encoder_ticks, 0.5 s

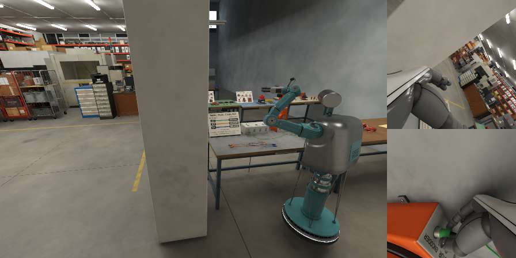R joints 33 27 30 62 61 -67 123, 621 -519 51, 97 24 9, 5 15 -99, 9, tips 16 31 124, 16 64 126, 7 45 62. L joints 112 47 -26 123 44 -115 141, 443 298 665, 90 -43 6, -44 -88 18, 96, tips 15 12 123, 21 -106 124, 4 -106 125. Torso joints 267. Base. Camera -478 1565 850, 82 -45 -36, -49 -87 -2
2424,2360,2390,2751,2740,1291,3448,9,16,31,124,16,64,126,7,45,62,3326,2585,1757,3442,2553,737,3647,96,15,12,123,21,-106,124,4,-106,125,267,0,0,2048

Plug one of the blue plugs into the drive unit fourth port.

2398,2360,2405,2778,2749,1281,3450,17,15,24,124,16,70,125,7,44,73,3327,2585,1757,3442,2553,736,3647,96,15,12,123,21,-106,124,4,-106,125,267,0,0,2048
